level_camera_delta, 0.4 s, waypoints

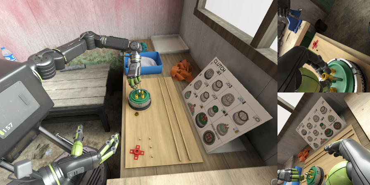R -148 400 240, 13 11 98, 96 24 -16, 96, tips 15 -12 123, 21 106 124, 4 106 125, -13 107 122, -28 104 102. L -41 546 635, 20 96 -17, 33 9 94, 8, tips 15 -34 124, 24 -57 126, 6 -57 125, -10 -41 58, -22 -41 53. Base. Camera 1477, -3 69 73, 100 4 0

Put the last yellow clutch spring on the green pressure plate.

R500500500500500500500 L500517498500500500492t500493498i499504499m500503499r500500500l500500500 B500500500
